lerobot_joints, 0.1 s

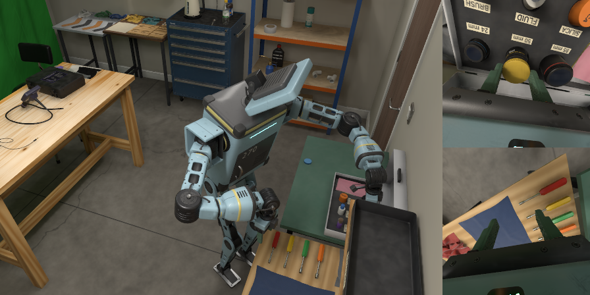R joints 102 56 -96 121 85 -83 53, 392 -245 978, 1 0 -100, -21 98 0, 70. L joints 96 33 -96 71 82 -76 67, 590 254 919, 8 4 -100, -47 88 0, 50. Torso joints 490. Base. Camera 959 -985 2192, -58 51 -63, 66 75 0
{"right_j1.pos": 102.5, "right_j2.pos": 56.1, "right_j3.pos": -96.5, "right_j4.pos": 121.3, "right_j5.pos": 84.8, "right_j6.pos": -83.4, "right_j7.pos": 53.2, "right_grip.pos": 63, "left_j1.pos": 96.5, "left_j2.pos": 33.3, "left_j3.pos": -95.7, "left_j4.pos": 71.1, "left_j5.pos": 82.3, "left_j6.pos": -76.4, "left_j7.pos": 67.3, "left_grip.pos": 45, "t1.pos": 489.7, "forward.pos": 0.0, "left.pos": 0.0, "turn_left.pos": 0.0}

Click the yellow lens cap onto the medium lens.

{"right_j1.pos": 102.5, "right_j2.pos": 56.1, "right_j3.pos": -96.5, "right_j4.pos": 121.3, "right_j5.pos": 84.8, "right_j6.pos": -83.4, "right_j7.pos": 53.2, "right_grip.pos": 63, "left_j1.pos": 95.4, "left_j2.pos": 33.2, "left_j3.pos": -95.7, "left_j4.pos": 70.7, "left_j5.pos": 81.6, "left_j6.pos": -75.4, "left_j7.pos": 67.2, "left_grip.pos": 38, "t1.pos": 489.9, "forward.pos": 0.1, "left.pos": -0.1, "turn_left.pos": 0.0}
